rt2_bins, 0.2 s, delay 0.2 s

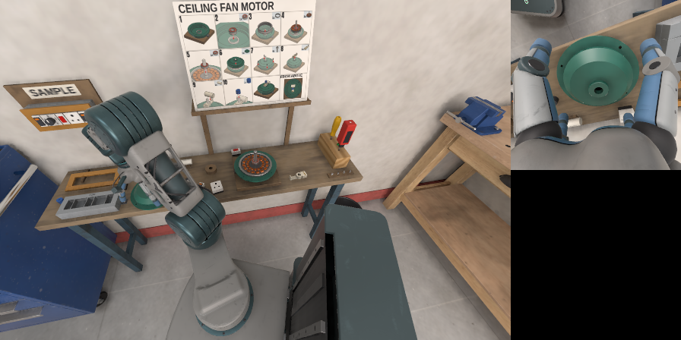R 488 -311 67, 3 -13 -99, 76 -64 11, 160, tips 0 -99 154, 99 0 154, 0 100 154, -100 0 154. Base. Head -78 48. Camera -43 85 706, 14 -66 -74, -98 -21 0

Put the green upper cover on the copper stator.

0 129 125 115 132 129 131 0 128 128 128 128 128 128 128 128 128 128 128 128 128 128 128 128 128
